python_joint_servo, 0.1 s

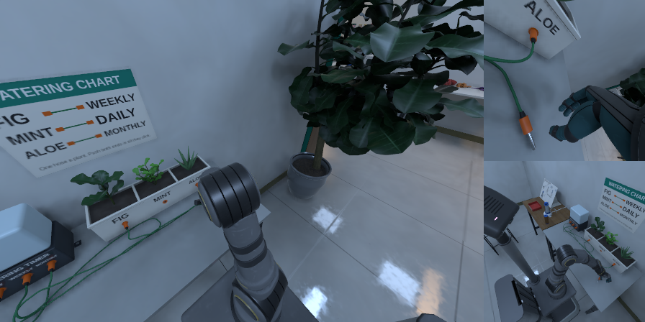R joints -11 13 -22 131 -70 26 96, 415 -148 58, -13 -14 -98, 69 -72 2, 29, tips 13 18 104, 18 60 106, 4 60 105. Torso joints 525. Base. Camera 4 103 688, 59 -50 -63, -65 -76 0
arm.servo_j([-0.184, 0.234, -0.376, 2.292, -1.227, 0.456, 1.667])
arm.gripper.move(0.029)
arm.move_thumb(0.013, 0.018, 0.104)
arm.move_index(0.018, 0.060, 0.106)
arm.move_middle(0.004, 0.060, 0.105)
torso.move(0.525)
base.move(0.000, 0.000, 0.000)

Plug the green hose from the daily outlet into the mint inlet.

arm.servo_j([-0.192, 0.235, -0.367, 2.286, -1.203, 0.478, 1.669])
arm.gripper.move(0.028)
arm.move_thumb(0.012, 0.019, 0.104)
arm.move_index(0.018, 0.059, 0.105)
arm.move_middle(0.004, 0.059, 0.105)
